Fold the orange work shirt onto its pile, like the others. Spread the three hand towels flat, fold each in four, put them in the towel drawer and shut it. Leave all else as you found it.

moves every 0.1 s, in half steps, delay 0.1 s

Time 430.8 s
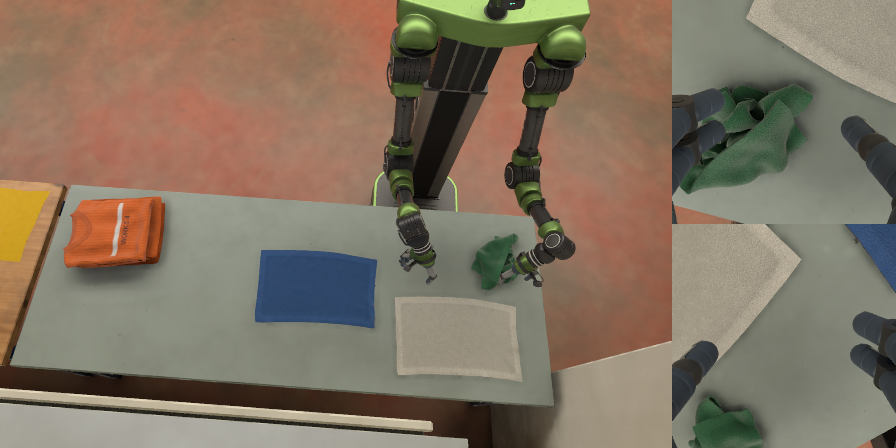C566 R578894377498599486429509569089t500446645i512552647m488552646e566876476 L667905376499600492403497476075t500546646i512455647m488455647e678876468

L491566534509510500500t500490499i500508500m500507500
L491566534510510499500t500495500m500506500
L490566531510510499500t500489500i500512500m500511500
L491568529507508499500t500494499i500505499m500505499
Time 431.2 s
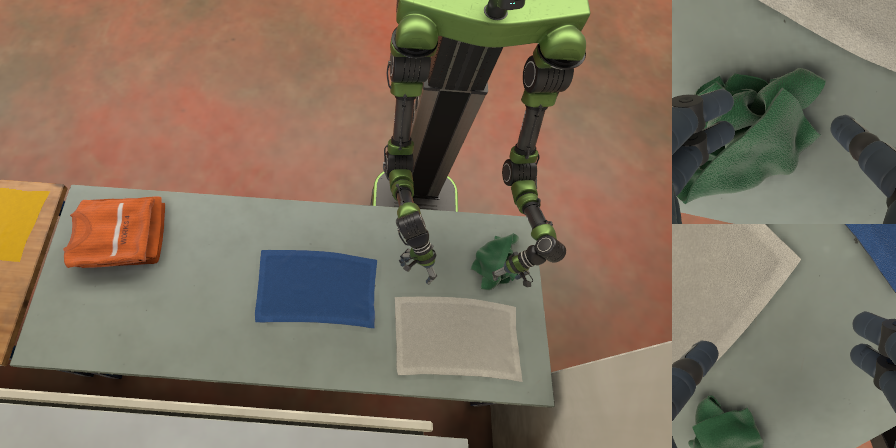C566 R579894378498599486429509569089t500446645i512552647m488552646e566876477 L665917381500600497401499483059t500538646i512462647m488462647e677878471

L492568527t500485497i500511498m500511498
L496568525t500499500i500501500m500501500
L497568521t500491498i500508499m500508499
L498558517t500504501i500499501m500499501
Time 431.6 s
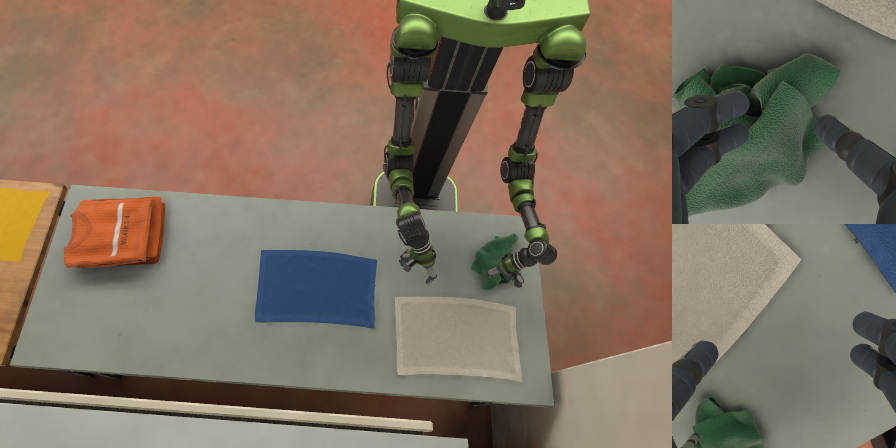C566 R578894377498599486429509569089t500446645i512552647m488552646e566876476 L664930386500600500401500485042t500529644i512470646m488470646e677880475

L498544512
L498524508i500498501m500498501
L499510506
hold
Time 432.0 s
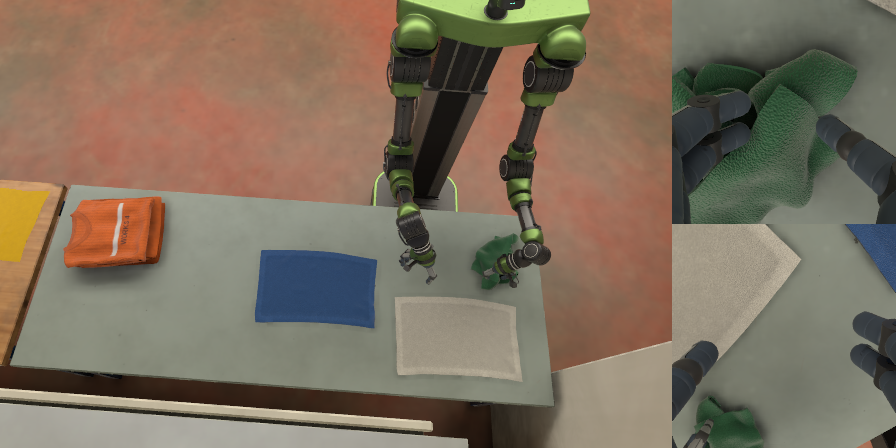C566 R578894377498599486429509569089t500446645i512552647m488552646e566876476 L664937388500600500401500485044t500531645i512470647m488470646e677880477

hold
hold
L506500501
L511504501
